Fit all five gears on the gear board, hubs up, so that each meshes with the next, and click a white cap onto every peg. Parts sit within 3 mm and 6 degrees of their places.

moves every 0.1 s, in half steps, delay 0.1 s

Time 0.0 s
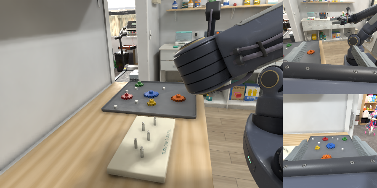C522 R599528488404507526526494596110e664491403 L545520378542507590590510457110e589482315

hold
B501500506
B504500519
L500500500 B507500531
B507500533
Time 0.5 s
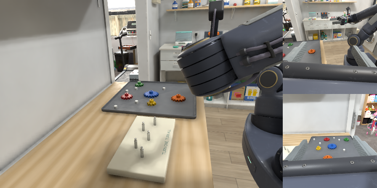C522 R593528487403507522522494597110e662491405 L544520374538507592592510462110e591482313

B504500522
hold
hold
hold
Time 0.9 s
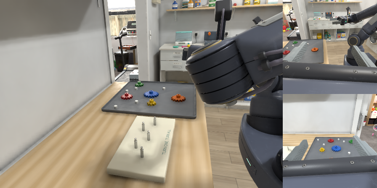C522 R588528486402507518518494598110e660491407 L543520371534507594593510465110e593482312

hold
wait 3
R499500504500500498500
R496504512501502496500
R491508521501504492500
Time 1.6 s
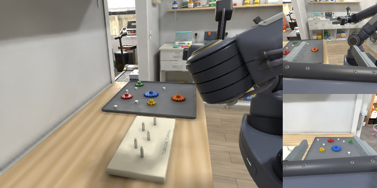C522 R588528486402507518518494598110e660491407 L543520371534507594593510465110e593482312

R486512532502504488500
R478514542504504484500
R473516551504506482500
R466518558505508478500
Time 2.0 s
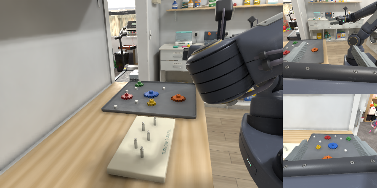C522 R585531492403515521520491598110e659488412 L543520371534507594593510465110e593482312

R460522563507508477500
R451524568509506475500
R440526571509506475500
R428526571511506475500
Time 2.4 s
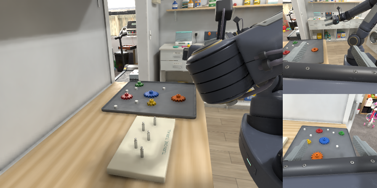C522 R576535505408529526522483596110e654483424 L543520371534507594593510465110e593482312

R417526568513506477500
R405528564513504479500
R394528557512504481500
R385528548512504483500
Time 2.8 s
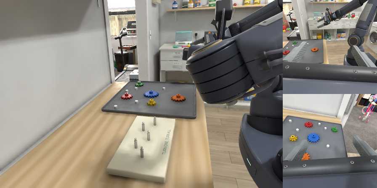C522 R559541519415541532521471593110e647479442 L543520371534507594593510465110e593482312

R377530534510504487500
R372532524507504491500
R369532511503506492500
R371532499501506494500e431534596
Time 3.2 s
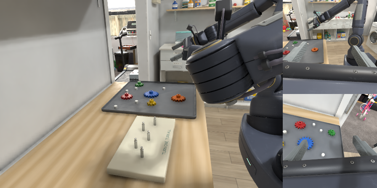C522 R531548527420548537520463591110e631482468 L543520372534507594593510465110e593482312

R378530488499508496500e436542592
R389532484492510497500e436550590
R393530470488510498500e433556582
R410532466486510498500e436560572
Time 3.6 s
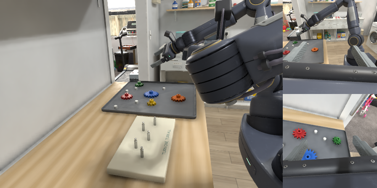C522 R509555525424551540523464590110e621489482 L543520372534507594593509465110e593482312

R422534462482512496500e437564566
R432538461479512493500e438568560
R445538461477512493500e441570551
R458538462477512491500e448568544
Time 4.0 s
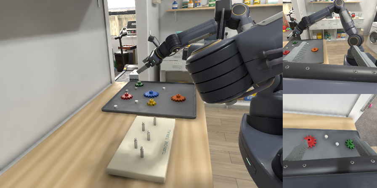C522 R490563516430560538530476592110e605505498 L543520372534507594593509465110e593482312

R469536462477512491500e453566536
R477536463477510489500e456562531
R482536465477508489500e461560523
R488532470479506489500e465552518
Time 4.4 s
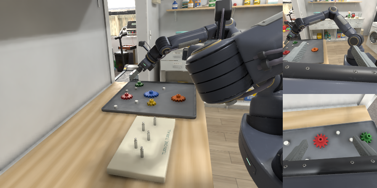C522 R484570510437570534536488593110e598515503 L543520372534507594593509465110e593482312

R493528473481506489500e472548515
R497520477485506492500e476538511
R500518482489504493500e483532508
R500512488493502495500e487522504
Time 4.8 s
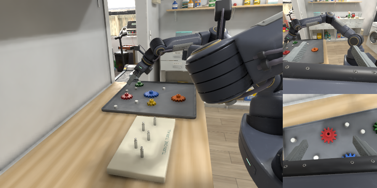C522 R482576504444578527539497592110e592525506 L543520372534507594593510465110e593482312

R501506492494500497500
hold
hold
hold
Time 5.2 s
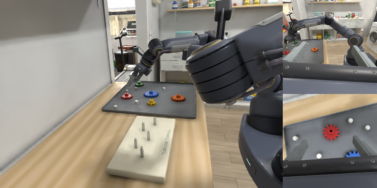C522 R482578503446581523540500592110e590528507 L543520372534507594593509465110e594482312

hold
hold
R502496498
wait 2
R502498498
hold
R502500500500500500460
R493516505500500500460
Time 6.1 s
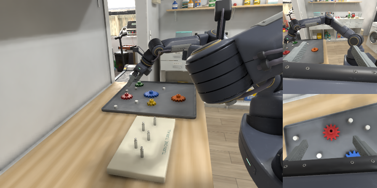C522 R482578503446581523540500592110e590527507 L543520372534507594593509465110e593482312

R483534510500500500460
R472552515
R467560518
R467558518502500500460
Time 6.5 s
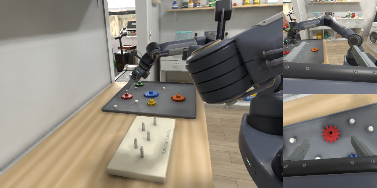C522 R479585505446581523540500592094e587532507 L543520372534507594593509465110e593482312

R470552516502500500460
R474542513500500502465
R481530508
R491514505
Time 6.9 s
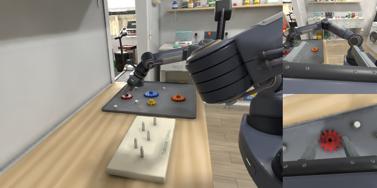C522 R472596508446581524540500592052e581539506 L543520372534507594593509465110e594482312

hold
hold
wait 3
R502498498500500500465
hold
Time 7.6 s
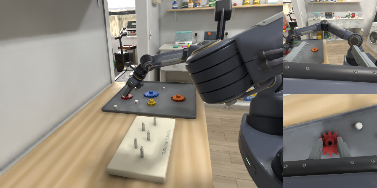C522 R471598509446581523540500592034e580541506 L543520372534507594593509465110e594482312

hold
hold
hold
hold
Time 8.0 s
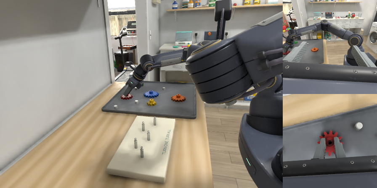C522 R471598509446581523540500592019e580541506 L543520372534507594593509465110e594482312

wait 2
R502470496 L499494490500494502500
R504440488 L499488478498488504500
R506410471502498500500e503464490 L498482466498482504500
R508408451500492500500 L497478457497478506500
R510424425500486500500 L496474451495472505500
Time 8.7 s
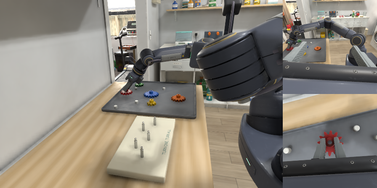C522 R471588506446581523540500592019e581536505 L543518368527509596595511472110e598481312

R515450401500480500500 L499470445495470507500
R519478385500476500500 L503470444497470508500
R520492380500474500500 L505470444497470508500
R519498382500474500500 L508472451497472506500
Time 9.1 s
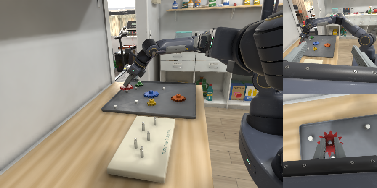C522 R474577488443580516527500596019e582529503 L542513357507512599599515492110e611481313

R520498380500472500500e485496488 L510474455499474506500
R520498378498472500500e482500486 L511480463499478506500
R520498380498474500500e476500483 L510484473499484504500
R519498382500474500500 L508490485500492502500
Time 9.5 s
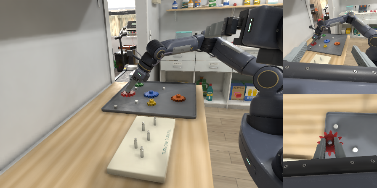C522 R478577460441581504507500600019e578527499 L544508347486514598597520511110e624482317

R520498380500472500500
R520498378500472500500
R522498380500474500500
R522498380500474500500e460506465
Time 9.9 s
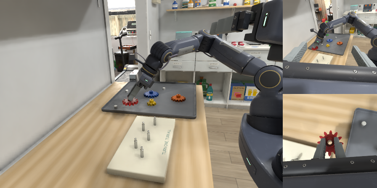C522 R482577439441581494490500599019e574526495 L544507346484513598597520513110e625482317

R521498384498474500500e458512462
R521496384498474500500e459510458
R522496380500472500500
R522496380500472500500
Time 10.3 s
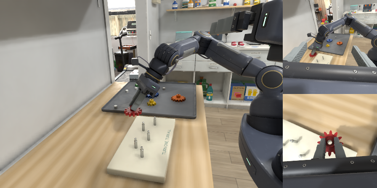C522 R486577411444581482469500595019e563527484 L544507346484513598597520513110e625483317

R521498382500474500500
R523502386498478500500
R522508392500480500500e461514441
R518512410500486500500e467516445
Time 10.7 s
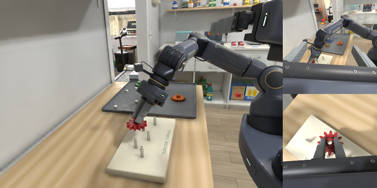C522 R491577387448581473453500589019e555529471 L544507346484513598597520513110e625483317

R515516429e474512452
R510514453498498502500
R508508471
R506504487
